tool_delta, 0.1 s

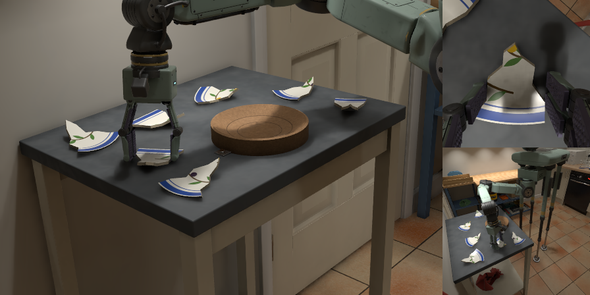R -146 473 1081, -5 99 -14, -99 -3 13, 67. Base. Camera 496, -2 40 92, 100 5 0

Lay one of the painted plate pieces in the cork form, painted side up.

R501500496500500500492 B500500500
